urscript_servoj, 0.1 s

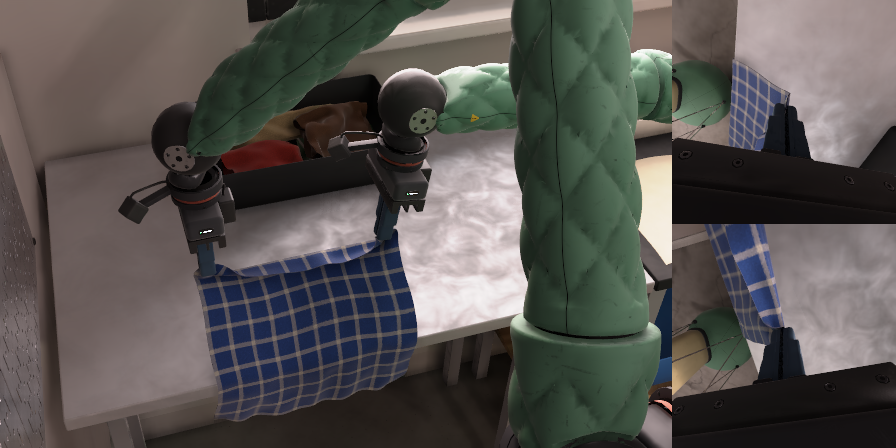R joints 98 -5 -83 95 -82 87 -1, 547 370 136, -3 14 -99, 98 20 0, 2. L joints 148 -3 126 121 38 47 25, 496 620 136, -1 -1 -100, 98 21 -1, 2. Torso joints 550. Camera -356 519 943, 75 -7 -66, -9 -100 0
servoj([1.7064, -0.0866, -1.4520, 1.6596, -1.4345, 1.5147, -0.0160]) # right
rq_move(251) # right
servoj([2.5842, -0.0514, 2.1998, 2.1180, 0.6655, 0.8286, 0.4433]) # left
rq_move(251) # left
set_torso([0.550])

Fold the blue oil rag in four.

servoj([1.7017, -0.1008, -1.4698, 1.5848, -1.4413, 1.5260, -0.0792]) # right
servoj([2.5400, -0.0416, 2.2212, 2.0602, 0.6881, 0.8397, 0.4678]) # left
rq_move(255) # left
